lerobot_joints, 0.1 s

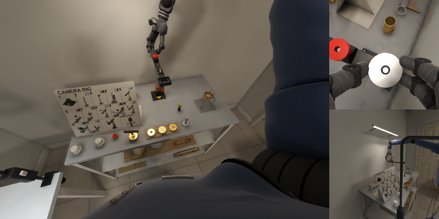R joints 118 27 -116 77 -69 48 122, 878 -115 329, -15 38 -91, 93 38 0, 43, tips 0 -33 176, 15 33 178, -15 33 178. Torso joints 631. Base. Camera 131 -21 660, 61 -13 -78, -22 -98 0
{"j1.pos": 118.0, "j2.pos": 27.4, "j3.pos": -116.5, "j4.pos": 77.3, "j5.pos": -68.9, "j6.pos": 48.1, "j7.pos": 122.3, "grip.pos": 28, "thumb_x.pos": 0.0, "thumb_y.pos": -33.0, "thumb_z.pos": 176.1, "index_x.pos": 15.2, "index_y.pos": 32.5, "index_z.pos": 177.8, "middle_x.pos": -15.2, "middle_y.pos": 32.9, "middle_z.pos": 178.1, "t1.pos": 630.6, "forward.pos": 0.0, "left.pos": 0.0, "turn_left.pos": 0.0}

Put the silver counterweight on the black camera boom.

{"j1.pos": 117.9, "j2.pos": 27.3, "j3.pos": -116.5, "j4.pos": 77.2, "j5.pos": -69.0, "j6.pos": 48.2, "j7.pos": 122.2, "grip.pos": 30, "thumb_x.pos": 0.0, "thumb_y.pos": -35.1, "thumb_z.pos": 176.2, "index_x.pos": 15.2, "index_y.pos": 34.0, "index_z.pos": 177.8, "middle_x.pos": -15.2, "middle_y.pos": 34.4, "middle_z.pos": 178.1, "t1.pos": 630.4, "forward.pos": -0.1, "left.pos": 0.0, "turn_left.pos": 0.0}
